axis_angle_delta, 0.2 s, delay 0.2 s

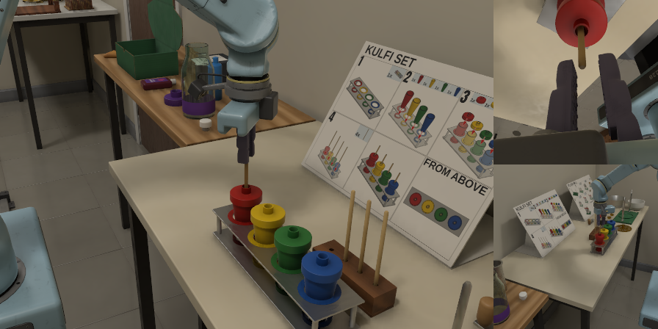R 490 -126 172, 1 0 -100, -71 -70 0, 17. Camera 155 -761 496, 42 80 -44, 89 -46 1

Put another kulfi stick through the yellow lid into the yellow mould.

position: 3.7 -6.0 2.8; rotation: 0.64 0.76 -0.08 0.1
